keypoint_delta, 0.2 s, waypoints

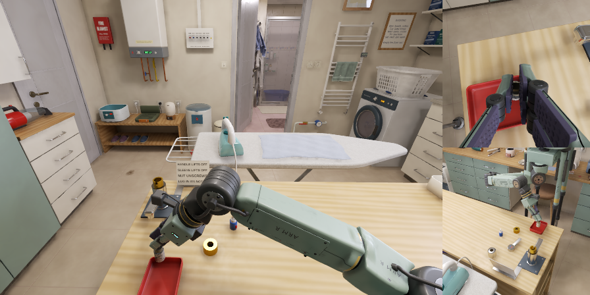R -154 427 340, -61 77 17, 25 -2 97, 7. Camera 545, 0 45 89, 100 0 0

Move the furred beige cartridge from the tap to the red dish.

R507512476502500507498500493
